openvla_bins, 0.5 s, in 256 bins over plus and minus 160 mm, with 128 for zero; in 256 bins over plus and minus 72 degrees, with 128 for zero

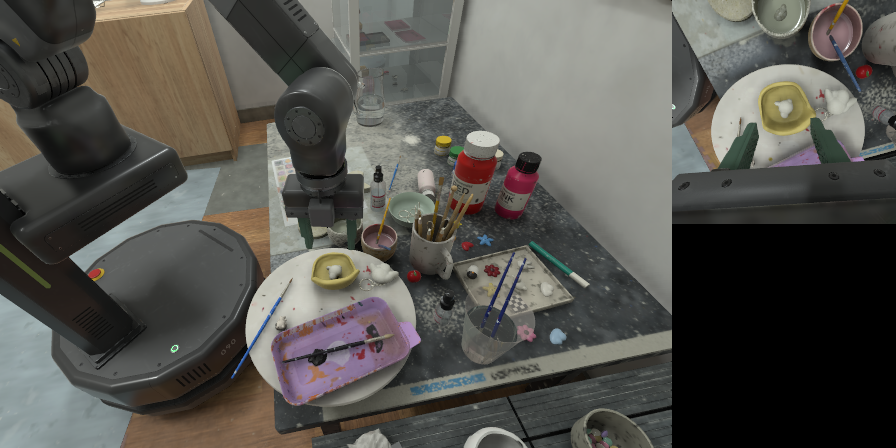R -10 27 532, 7 70 71, 99 2 -11, 59. Camera 548, -7 -70 -71

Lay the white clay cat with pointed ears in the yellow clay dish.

124 92 91 128 128 128 255
